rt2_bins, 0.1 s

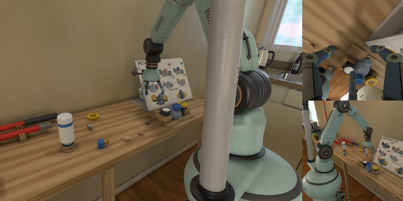R 412 -59 116, -1 0 -100, 12 -99 0, 95, tips 0 -55 146, 48 28 146, -48 28 146. Base. Camera -208 497 438, 68 -62 -38, -65 -76 8

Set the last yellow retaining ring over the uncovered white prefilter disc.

0 137 145 126 128 128 160 84 128 128 128 128 128 128 128 128 128 128 128 128
